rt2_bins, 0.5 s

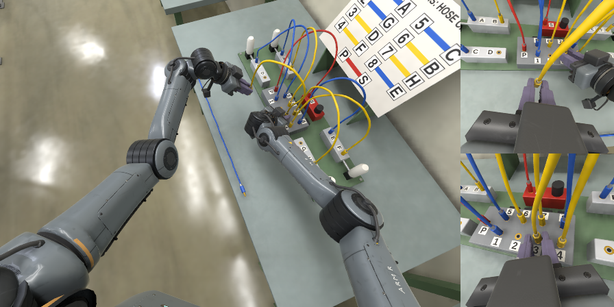R 692 -64 70, 68 -44 -59, -54 -84 2, 20. L 708 101 154, 33 -63 -71, -89 -46 0, 14. Base. Camera 213 16 772, 35 11 -93, 29 -96 0

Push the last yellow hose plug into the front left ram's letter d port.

0 87 142 155 128 128 143 202 128 128 128 128 128 128 255 128 128 128
